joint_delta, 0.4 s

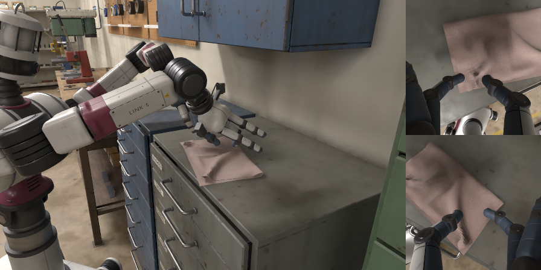R joints 116 2 97 43 -69 -74 53, 707 87 1194, 24 55 -80, 97 -22 15, 34, tips 0 -27 145, 23 101 131, 0 25 146, -23 102 129. L joints 148 44 64 107 103 83 -16, 561 240 1173, 40 10 -91, 30 -95 3, 29, tips 0 24 145, 23 -100 132, 0 -23 146, -23 -102 129. Torso joints 183. Camera 875 -610 1489, -29 89 -36, 95 31 0

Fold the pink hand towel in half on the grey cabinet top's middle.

R490458492406540386410501t500500500i500502498m500501500r500500500 L491452477501509515642499t500500501i500495496m500500500r500500500
